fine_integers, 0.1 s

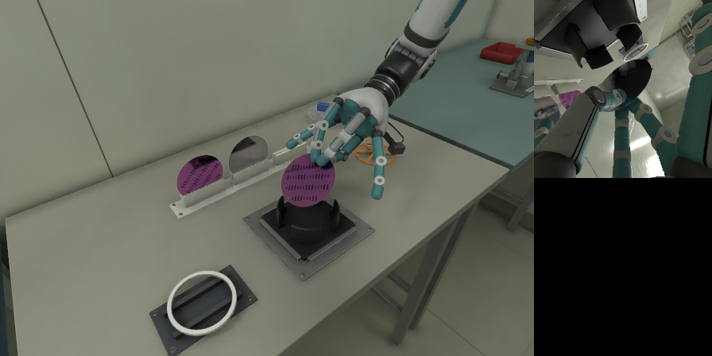R 535 103 124, -10 88 -47, -5 46 88, 1, tips 0 -7 146, 101 -33 138, 6 6 148, -6 6 147, -101 -33 138. Base. Camera 199 421 440, 67 -41 -62, -54 -84 -4
53499,10265,12369,1526,-26342,-15897,82,0,-739,14598,10128,-3289,13796,636,629,14766,-643,613,14744,-10128,-3289,13797,0,0,0

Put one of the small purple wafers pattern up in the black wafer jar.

52139,10667,11496,799,-25894,-17206,0,0,-506,14533,10216,-3299,13782,246,335,14516,-231,299,14492,-10216,-3297,13782,0,0,0
